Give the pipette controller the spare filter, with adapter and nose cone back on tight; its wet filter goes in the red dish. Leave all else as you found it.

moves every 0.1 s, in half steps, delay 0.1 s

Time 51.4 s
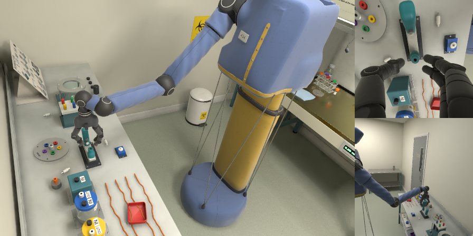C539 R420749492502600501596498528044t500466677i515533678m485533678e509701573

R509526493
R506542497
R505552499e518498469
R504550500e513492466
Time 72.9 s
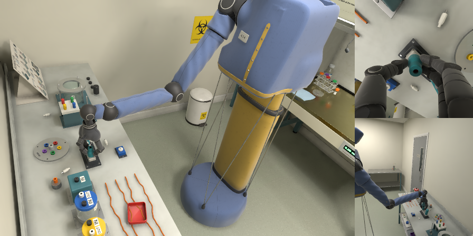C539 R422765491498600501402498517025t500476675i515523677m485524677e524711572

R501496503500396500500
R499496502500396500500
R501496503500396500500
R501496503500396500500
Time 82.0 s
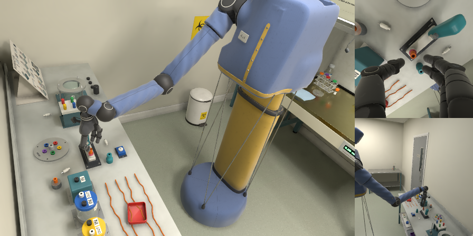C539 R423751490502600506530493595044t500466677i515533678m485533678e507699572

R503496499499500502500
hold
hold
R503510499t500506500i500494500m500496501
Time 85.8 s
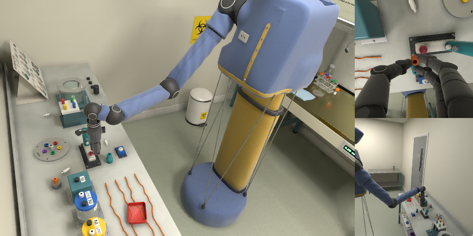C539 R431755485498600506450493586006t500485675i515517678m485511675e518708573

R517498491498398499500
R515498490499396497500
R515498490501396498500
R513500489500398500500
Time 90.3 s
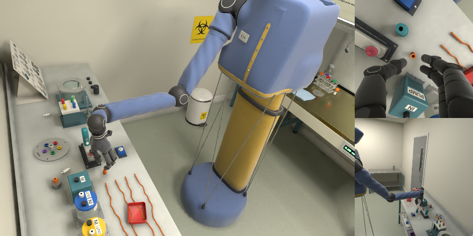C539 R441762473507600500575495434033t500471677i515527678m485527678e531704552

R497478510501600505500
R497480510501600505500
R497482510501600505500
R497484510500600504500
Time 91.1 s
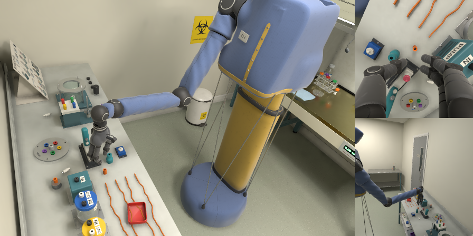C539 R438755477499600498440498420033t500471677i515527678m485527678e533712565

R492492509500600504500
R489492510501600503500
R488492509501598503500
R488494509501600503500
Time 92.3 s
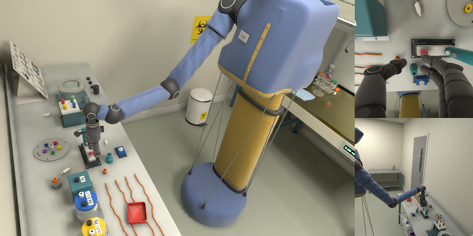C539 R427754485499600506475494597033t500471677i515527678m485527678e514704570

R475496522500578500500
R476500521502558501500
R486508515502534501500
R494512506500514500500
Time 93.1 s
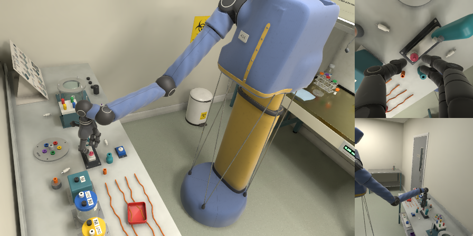C539 R421757490502600505530494595033t500471677i515527678m485527678e510700569

hold
R502510501
R502524501
R503532499
R503532499
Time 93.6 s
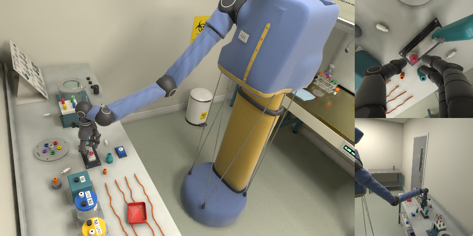C539 R421761490503600505530494595033t500471677i515527678m485527678e512700566

R504526500
R503516502
hold
R503498499
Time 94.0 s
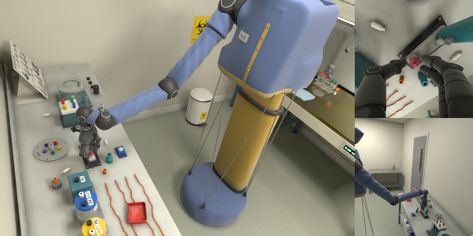C539 R421766490503600505530494595033t500471677i515527678m485527678e514701565

hold
hold
R504496498t500505499i500496500m500496500
R502496497t500506499m500495500
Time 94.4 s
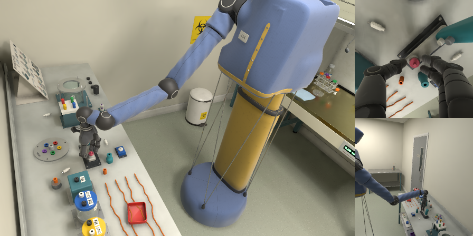C539 R421766490502600505530494595033t500471677i515527678m485527678e514701565

Rt500506500i500496500
Rt500504500i500496500m500495500
Rt500504500i500496500m500495500
Rt500505500i500496500m500495500
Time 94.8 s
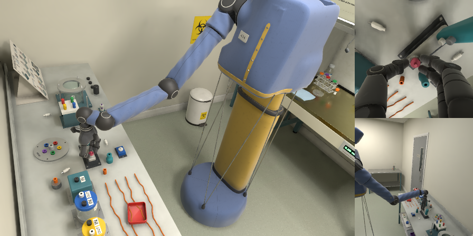C539 R421766490502600505530494595021t500478676i515522678m485521678e514701564

Ri500496500m500495500
Rt500500501i500500501m500499500
Rt500503498i500498499m500497498
Rt500507497i500495498m500494498
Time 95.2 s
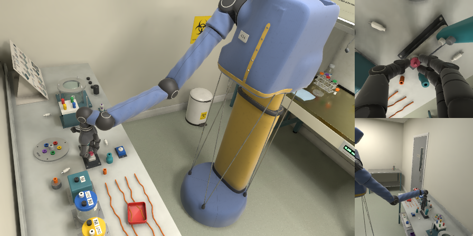C539 R421766490502600505530494595017t500480677i515521679m485519679e514701564

Rt500510496i500493497m500492497
R503494499
R503488499i500493498
R504480500
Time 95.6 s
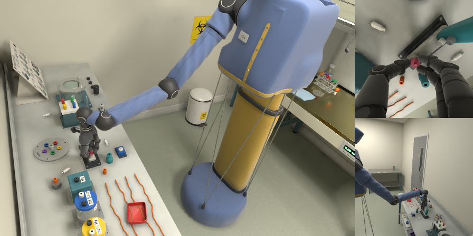C539 R421766490502600505530494595015t500481676i515519677m485518678e514701564

R504468500
R502460501
R500454500
R502450501
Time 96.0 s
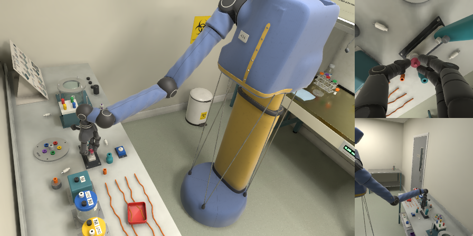C539 R421760490502600505530494595014t500481676i515519678m485518678e511700568

R504456500500500500500
R502468501
R503482499
hold
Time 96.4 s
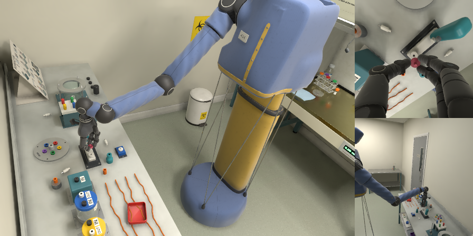C539 R421752490501600505530495595014t500481676i515519678m485518678e508699570

hold
hold
hold
Re509504493
Re515510495
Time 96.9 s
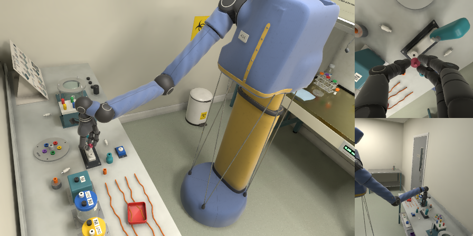C539 R421752490502600505530494595014t500481676i515519678m485518678e508699570

Re519512495
Re519510495
Re517510494
Re517510494
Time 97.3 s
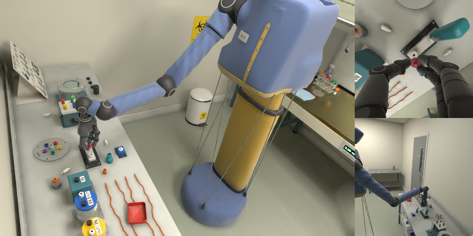C539 R421752490502600506530494595014t500481676i515519678m485518678e512702571

hold
Re513506494
R502496501e516508493
Re515506490
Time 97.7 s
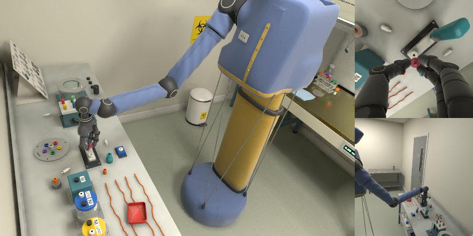C539 R421752490502600506530494595014t500481676i515519678m485518678e515705571

hold
Re511502490
R503496499
R509490493
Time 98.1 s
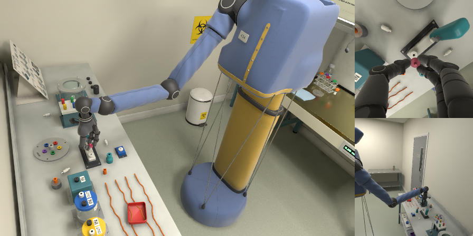C539 R421752490502600505530494595014t500481676i515519678m485518678e518706570

R518482485496500502500
R533482471491498507500
R550486458487494511500
R563490449477490519500
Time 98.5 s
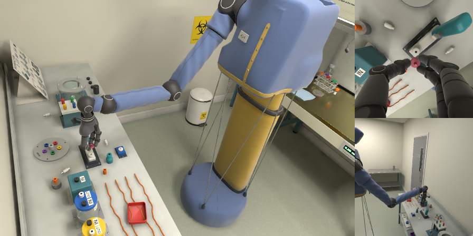C539 R425750485499600501529499596014t500481676i515519678m485518678e523709569

R567492449469488528500
R567496454465486532500
R562498458464484534500
R557502459465484535500e620552529
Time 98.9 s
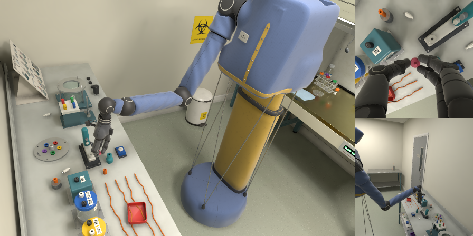C539 R438748474480595478517526595014t500481676i515519678m485518678e546722574

R554504460466484538500e616546536
R557504459465484540500e613540541
R560506457467482541500e603534547
R568506447473478542500
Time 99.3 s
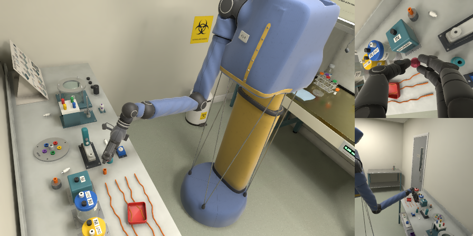C539 R449748464460579453496550586014t500481676i515519678m485518678e569731584

R575504435479476543500
R578504427493476535500e510510543
R577504425511478525500e475500518
R575500421525480513500e450488482
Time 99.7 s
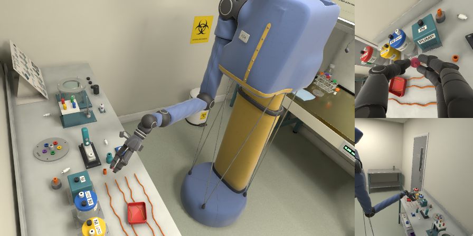C539 R465749450451562438468553579014t500481676i515519678m485518678e572733592

R576500419534480502500e434478451
R575500417539480493500e427468427
R574506418541482489500e432460411
R570514425535484488500e447458413
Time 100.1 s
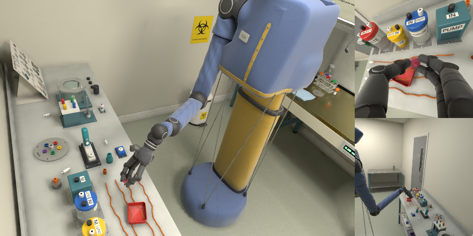C539 R480751433459576449456532584014t500481676i515519678m485518678e557727580

R562522434528488489500
R543534455518492492500
R528542472510496494500
R516538489t500507497i500495498m500494498
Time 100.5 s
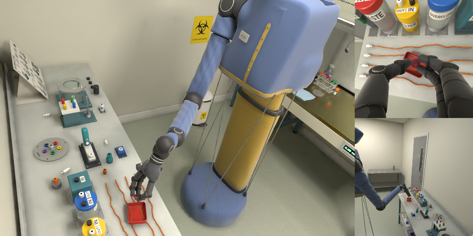C539 R491757422467586461451520585014t500481676i515519678m485518678e554722568

R506526497501498498500t500506498
R502514501i500496499m500495499
hold
hold
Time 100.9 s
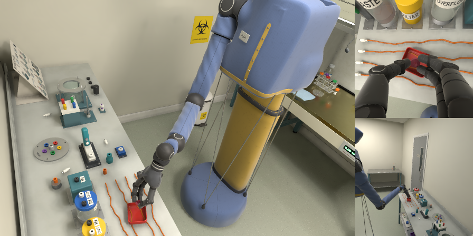C539 R492763421468587462450519585015t500481676i515519678m485518678e555722567

hold
R501504491500510496500
R499512486503520490500
R499518478506536485500e479468446
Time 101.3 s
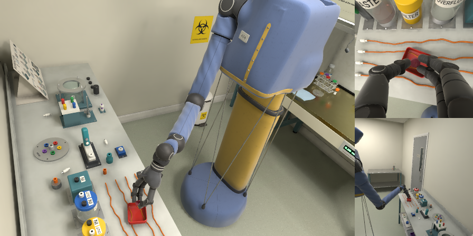C539 R492764419469588463455520587015t500481676i515520678m485519678e556720564

R499522478508550482500e469458435
R499524483508554482500t500507497i500494498m500493497e470456433
R498528487508548486500t500508497i500493498e475460444
R501532494504530493500t500509497m500492497e484474468
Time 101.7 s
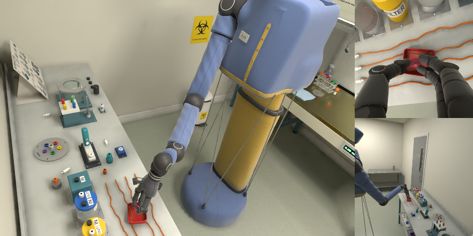C539 R491770416470593479490519598015t500481676i515519678m485518678e549712552

R503530499e495490488
R501524503e499498497
R502516501
hold
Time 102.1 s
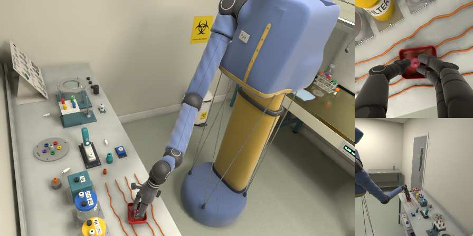C539 R491776416470594483499517598014t500481676i515519678m485518678e549711551

hold
hold
Rt500504498i500497499m500496499
R502496501t500501500i500499500m500499500
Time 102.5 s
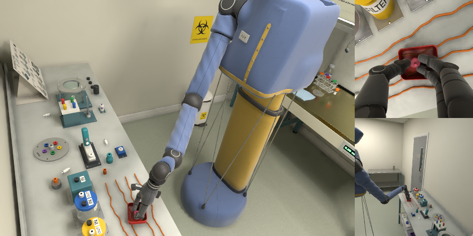C539 R491777416470594483499518598015t500481676i515519678m485518678e549712551

R502494501t500498500i500502500m500502500
Rt500497500i500503500m500503500
Ri500503500m500503500
R500494500
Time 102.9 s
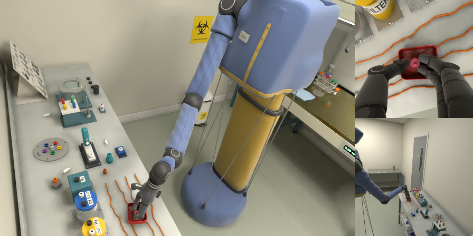C539 R491776416470594483499518598020t500478676i515522678m485521678e549712551

R502486501t500498500i500501500
R502478501m500501500
R503466499
R503456499
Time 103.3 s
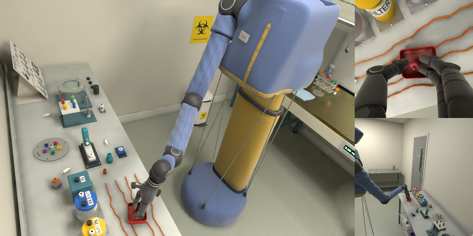C539 R491772416470594483499518598023t500476677i515523678m485522678e548711551

R503450499
R502450501
R502458501501500498500
R503472499
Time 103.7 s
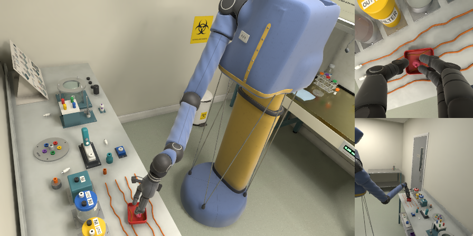C539 R491763416470594483499518598023t500476677i515523678m485522678e546711551

R503486499
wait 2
Rt500499500m500501500
Rt500490504i500510503m500510503
Rt500469507i500531506m500528505
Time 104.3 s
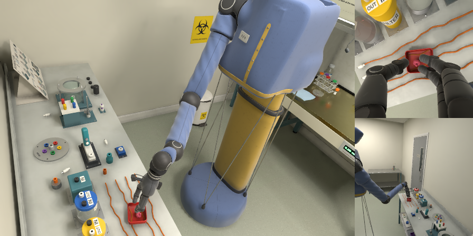C539 R491761416471594483499517598024t500476677i515523678m485523678e546710551

Rt500450504i500553503m500550503
Rt500444497i500553498m500550499
Rt500463495m500537496
Rt500481495i500520495m500523495
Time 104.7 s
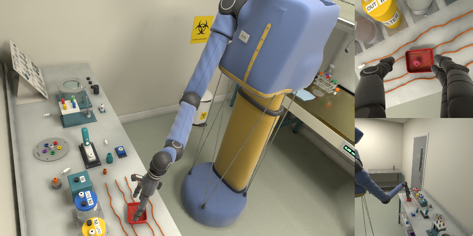C539 R491761416471594483499517598132t500420681i515577682m485574682e546710551

Rt500491496
Ri500505498
R502496501t500502499i500498499m500498499
R499490509t500512500i500489500m500489500
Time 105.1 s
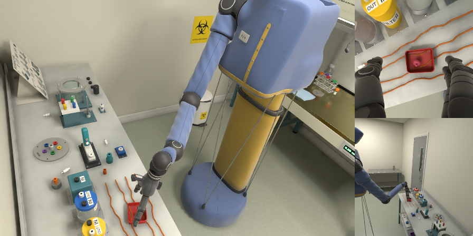C539 R491761416471594483499517598152t500407676i515590678m485589679e546710551

R495484520499500502500t500512500i500489500
R487484541495498504500t500511499i500489499m500490499
R481488560489496507500t500508499i500490499m500490499
R473490577479494511500t500507500i500489500m500490500e503554609
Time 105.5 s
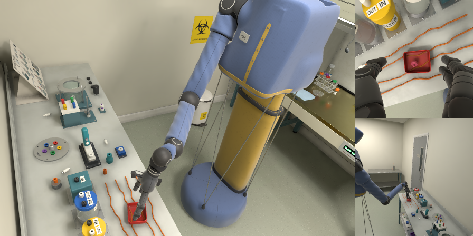C539 R489759422469593480498520598131t500422677i515575678m485576678e544715561

R470492587471494518500t500506500i500488500m500489500
R468496590464492521500t500506500i500488500m500488500
R470498587462490522500t500507500i500488500m500489500
R471498588462490524500t500508500i500488500m500489500e561550641
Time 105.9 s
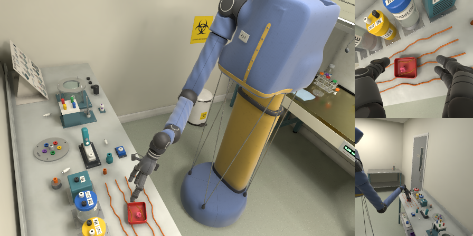C539 R482757439460582459489540591109t500430677i515561678m485562678e552728590

R470498589464490525500t500508500i500488500m500488500e551538642
R468498593472490520500t500509500i500488496m500488499e542526629
R466498596481490512500t500509500i500488491m500488493e533516610
R465496595499492502500t500510500i500487484m500488487e537510564
